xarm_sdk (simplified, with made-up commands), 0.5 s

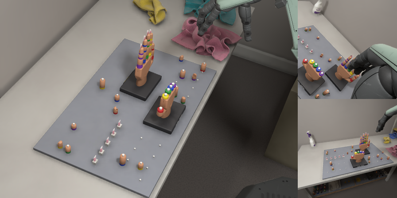R 466 -96 319, 0 0 -100, 100 0 0, 115, tips 19 -13 148, 27 125 149, 5 126 150, -16 126 145. Base. Camera 601 1121 1154, 3 -73 -69, -98 -15 10
arm.set_servo_cartesian([466.4, -95.6, 318.7, -180.0, 0.0, 90.0])
arm.set_gripper_position(850)
arm.move_thumb(19.3, -12.8, 147.6)
arm.move_index(27.3, 125.1, 149.1)
arm.move_middle(5.1, 125.7, 149.9)
arm.move_ring(-16.3, 126.1, 145.5)
base.move(0.0, 0.0, 0.0)

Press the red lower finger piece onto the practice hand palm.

base.move(26.8, 0.0, 0.0)
